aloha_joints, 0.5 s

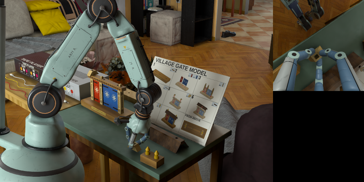R joints 52 22 132 37 40 -103, 207 -199 38, 6 34 -94, 95 28 17, 18, tips 0 -20 146, 10 5 143, -16 12 146. Torso joints 210. Base. Camera -877 -978 812, 76 53 -38, 57 -82 -1
[0.904, 0.383, 2.300, 0.647, 0.705, -1.801, 0.13, 0.000, -0.020, 0.146, 0.010, 0.005, 0.143, -0.016, 0.012, 0.146, 0.210, 0.000, 0.000, 0.000]

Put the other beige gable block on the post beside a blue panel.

[0.908, 0.066, 2.233, 0.498, 0.953, -1.286, 0.02, 0.000, -0.013, 0.144, 0.009, 0.005, 0.142, -0.010, 0.001, 0.142, 0.210, 0.000, 0.000, 0.000]
